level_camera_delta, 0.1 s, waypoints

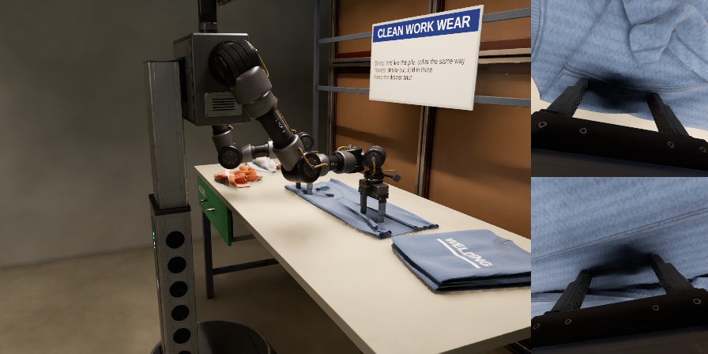R 371 503 1427, 0 100 0, 39 0 -92, 90. L 157 498 1749, 0 100 0, 39 0 -92, 90. Base. Camera 1340, 0 24 97, 100 1 0

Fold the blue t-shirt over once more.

R500502500 L500500500 B501500500
